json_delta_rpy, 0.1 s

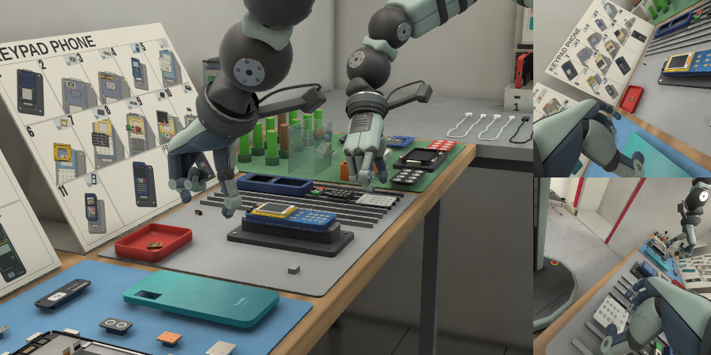R 392 -124 26, -21 0 -98, -2 100 0, 31, tips 13 9 91, 13 69 92, 5 36 62, -8 34 56. L 476 237 97, 1 2 -100, -94 34 0, 40, tips 12 -3 98, 13 -76 98, 5 -37 62, -8 -34 55. Base. Camera 62 909 354, 43 -86 -28, -90 -44 -2

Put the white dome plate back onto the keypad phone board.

{"right": {"position": {"x": 0.1, "y": 0.6, "z": -2.8}}}
